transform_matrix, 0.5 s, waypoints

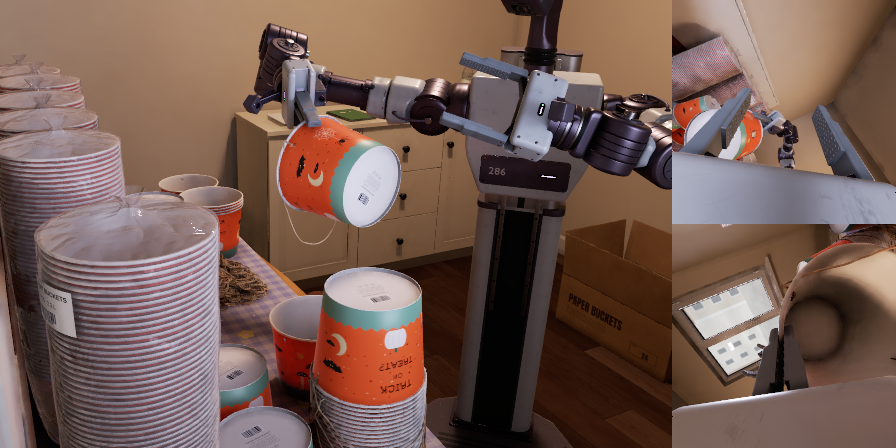R 539 -324 1203, 76 55 -34, -31 -15 -94, 4. L 601 -98 1295, 13 -95 27, -59 14 79, 82. Camera 1523 16 1444, -89 -27 -36, -30 95 3
right matrix: 0.569 -0.311 0.761 0.539 -0.820 -0.146 0.554 -0.324 -0.061 -0.939 -0.339 1.203; gripper: 0.004
left matrix: 0.797 -0.590 0.129 0.601 0.261 0.144 -0.954 -0.098 0.544 0.794 0.269 1.295; gripper: 0.082

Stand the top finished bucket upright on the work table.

right matrix: 0.567 -0.469 0.677 0.499 -0.815 -0.436 0.381 -0.357 0.116 -0.768 -0.630 1.140; gripper: 0.000
left matrix: 0.797 -0.590 0.128 0.604 0.261 0.145 -0.955 -0.095 0.544 0.795 0.269 1.297; gripper: 0.104
